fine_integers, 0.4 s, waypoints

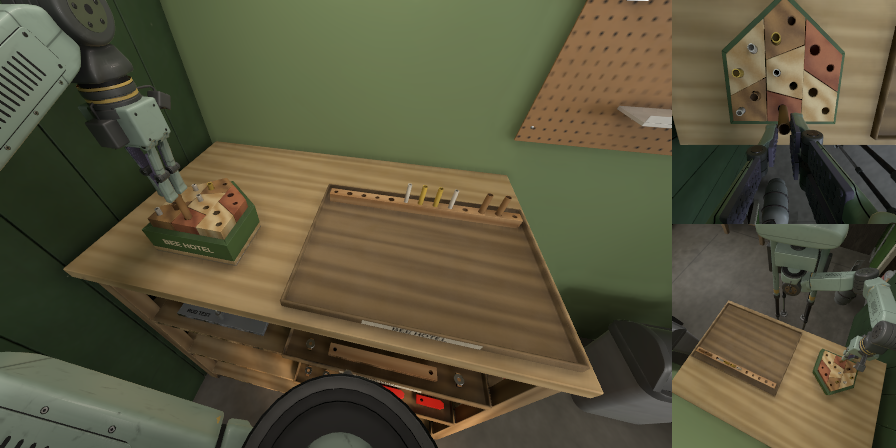R 599 319 176, 0 -2 -100, -19 -98 2, 13. Base. Head 2 45. Camera 237 3 451, 71 2 -70, 3 -100 0
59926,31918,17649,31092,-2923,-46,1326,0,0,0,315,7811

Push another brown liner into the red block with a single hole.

59958,31949,13985,31082,-2925,-27,963,-5,-2,0,322,7809
